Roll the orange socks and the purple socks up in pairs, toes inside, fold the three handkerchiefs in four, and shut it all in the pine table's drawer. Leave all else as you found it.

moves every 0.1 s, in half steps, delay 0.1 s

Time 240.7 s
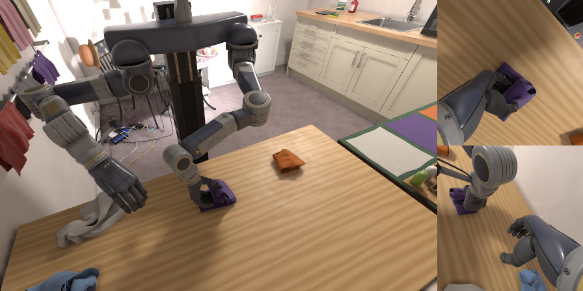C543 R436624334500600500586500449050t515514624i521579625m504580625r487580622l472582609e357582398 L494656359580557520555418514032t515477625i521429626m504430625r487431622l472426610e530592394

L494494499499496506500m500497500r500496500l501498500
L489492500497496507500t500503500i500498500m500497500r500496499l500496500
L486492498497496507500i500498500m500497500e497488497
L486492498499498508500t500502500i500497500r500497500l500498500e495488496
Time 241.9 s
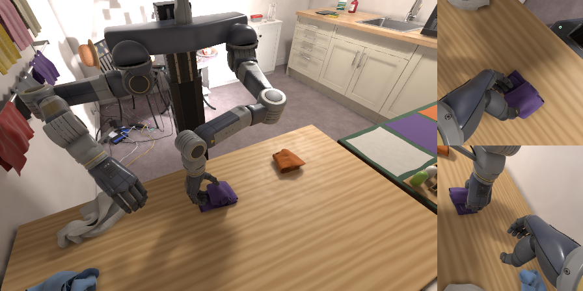C543 R436624334500600500586500449050t515514624i521579625m504580625r487580622l472582609e357582398 L489651358558580517576439523051t515486625i521420626m504420626r487420622l472417609e541591396

L511474505490498531500t501503500i500497500m500497500r500497500l501497500
L513474506490498531500t501503500i500497500m500497500r500497500l501497500
L516476507490500531500t500504500i500497500m500497500r500496500l500497500e559518535
L522482510489496528500i500497500l500498500e559518540
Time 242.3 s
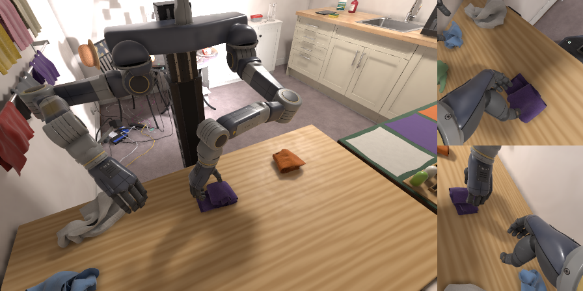C543 R436624334500600500586500449050t515514624i521579625m504580625r487580622l472582609e357582398 L490646358537592511588461528058t515490625i521416626m504416625r487416622l473413609e555595402

L526492514490492526500t500504500i500497500m500497500r500497500
L529498513488490525500l500499500
L529498513488490527500t500503500i500497500m500497500r500497500l500498499
L528496515488490527500l500498499
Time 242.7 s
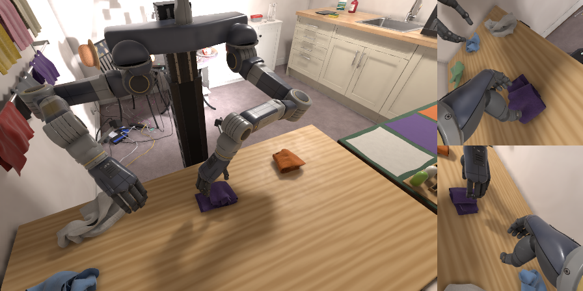C543 R436624334500600500586500449050t515514624i521579625m504580625r487580622l472582609e357582398 L495644360517598505592482535065t515494625i521413626m504413625r487413622l472411609e568601412

L528498515490490526500t500503500i500497500m500497500r500497500l500497499
L527498512490490526500
L527498512488492527500t500503500i500497500m500497500r500497500l499495498
L528498515488492527500l500497499
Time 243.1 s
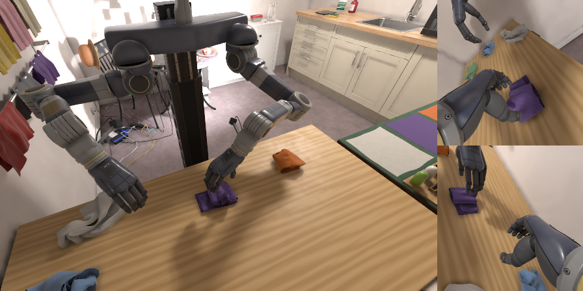C543 R436624334500600500586500449050t515514624i521579625m504580625r487580622l472582609e357582398 L500644362496600497590505543071t515496625i521410626m504410625r487409622l472408608e576611427

L526498514489490524500
L516498507493494515500e504522539
L505500504
hold
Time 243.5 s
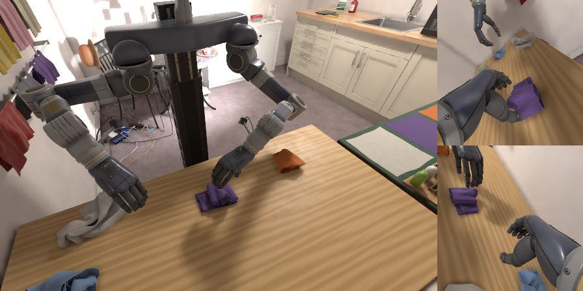C543 R436624334500600500586500449050t515514624i521579625m504580625r487580622l472582609e357582398 L504643364482598490586521546074t515498625i521408626m504409625r487408622l472406608e578621440

hold
L487512499498502504500t500498500i500502500m500503500r501503500l500503501
L473526497496504509500t500497500i500503500m500505500r501505500l500504502
L473532497496504509500
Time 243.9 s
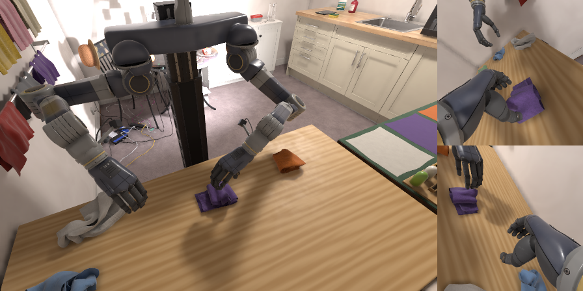C543 R436624334500600500586500449050t515514624i521579625m504580625r487580622l472582609e357582398 L502645363480597489586523545072t515497625i521409626m504410625r487409622l472408608e577621440

L481530498494504508500t500497500i500503500m500505500r500505500l500505501
L488528501t500497500i500503500l500503500
L493526501m500503500r500504500l500501499
L496528500t500497500i500503500l500499499
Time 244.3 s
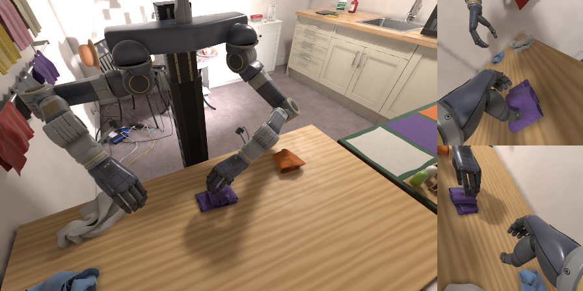C543 R436624334500600500586500449050t515514624i521579625m504580625r487580622l472582609e357582398 L498652363475596487586528543064t515494625i521413626m504416626r488415622l473416611e573627442

L497528501t500497500i500503500m500502500r500502500l499497498
L498526504t500497500i500503500l499497498
L501524503t500497500i500503500m500504500r500503500l499496498
L499516502499500502500t500496500i500504500l499492498
